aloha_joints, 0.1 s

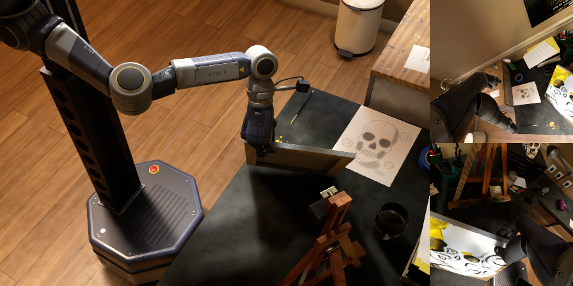R joints -5 75 -81 42 51 -91 127, 619 -17 1069, 6 27 -96, 23 -94 -25, 8, tips 14 32 124, 25 54 126, 5 56 125, -10 43 56, -22 42 51. L joints 39 92 -51 80 53 -104 43, 589 269 1383, 0 0 -100, -95 -31 0, 96, tips 15 12 123, 21 -106 124, 4 -106 125, -13 -107 122, -28 -104 102. Torso joints 784. Camera 982 -722 2067, -38 50 -78, 84 53 -7
[0.679, 1.610, -0.894, 1.394, 0.921, -1.818, 0.754, 1.00, 0.015, 0.012, 0.123, 0.021, -0.106, 0.124, 0.004, -0.106, 0.125, -0.013, -0.107, 0.122, -0.028, -0.104, 0.102, -0.095, 1.301, -1.418, 0.725, 0.892, -1.595, 2.216, 0.09, 0.014, 0.032, 0.124, 0.025, 0.054, 0.126, 0.005, 0.056, 0.125, -0.010, 0.043, 0.056, -0.022, 0.042, 0.051, 0.784]

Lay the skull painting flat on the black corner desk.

[0.681, 1.609, -0.894, 1.396, 0.921, -1.818, 0.755, 1.00, 0.015, 0.012, 0.123, 0.021, -0.106, 0.124, 0.004, -0.106, 0.125, -0.013, -0.107, 0.122, -0.028, -0.104, 0.102, 0.063, 1.202, -1.398, 0.925, 0.881, -1.598, 2.380, 0.00, 0.020, 0.061, 0.112, 0.020, 0.040, 0.119, 0.005, 0.044, 0.119, -0.010, 0.042, 0.056, -0.021, 0.041, 0.052, 0.785]
